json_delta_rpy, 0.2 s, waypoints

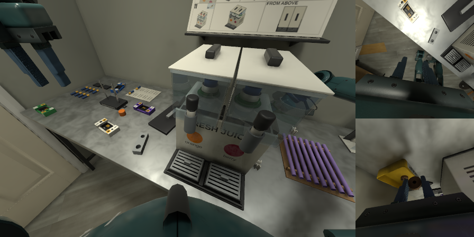R 565 -404 77, 29 46 -84, -85 53 0, 31. L 365 276 320, 2 0 -100, 0 -100 0, 40. Base. Head 0 41. Camera 114 0 428, 75 0 -66, 0 -100 0

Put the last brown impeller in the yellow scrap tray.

{"right": {"position": {"x": 45.0, "y": 1.0, "z": -5.0}, "rotation": {"roll": -0.3, "pitch": -0.1, "yaw": 0.6}, "grip": 0.00}, "left": {"position": {"x": -0.1, "y": 0.0, "z": 0.1}}, "base": {"forward": 0.1, "left": 0.0, "turn_left": 0.0}, "head": {"pan": 0.1, "tilt": -0.1}}
